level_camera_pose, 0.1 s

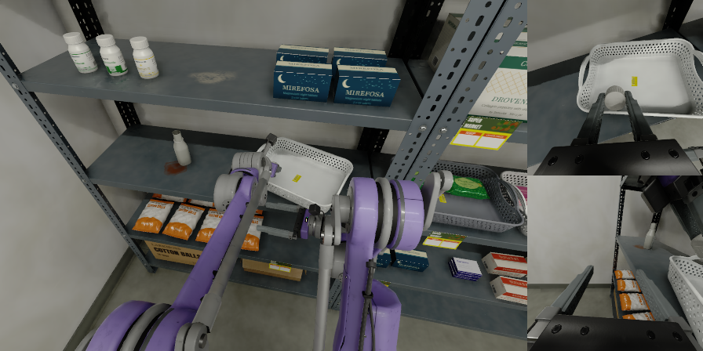R 6 641 461, -94 14 31, 31 0 95, 80. L 30 576 614, 26 67 70, 91 6 -40, 35. Camera 712, 0 71 71, 100 0 0
R501660365406514531531500595080 L507644403526567570591506460035

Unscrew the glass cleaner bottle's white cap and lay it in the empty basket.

R510660358404514523523500597080 L520649406527573563589505455025
